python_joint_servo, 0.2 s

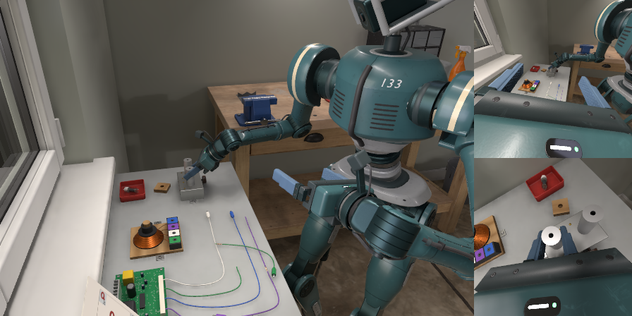R joints -32 24 25 120 0 -59 -133, 317 -522 91, 51 -53 -68, -73 -69 0, 29. L joints 43 31 -25 92 127 -83 107, 445 80 402, -25 -97 -8, -94 26 -23, 110. Torso joints 433. Base. Camera 942 443 757, -59 -66 -47, -75 66 0
right.servo_j([-0.567, 0.417, 0.432, 2.097, -0.002, -1.037, -2.319])
right.gripper.move(0.029)
left.servo_j([0.756, 0.546, -0.432, 1.603, 2.215, -1.444, 1.866])
left.gripper.move(0.110)
torso.move(0.433)
base.move(0.000, 0.000, 0.000)

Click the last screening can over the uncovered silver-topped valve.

right.servo_j([-0.566, 0.415, 0.430, 2.091, -0.005, -1.030, -2.318])
right.gripper.move(0.021)
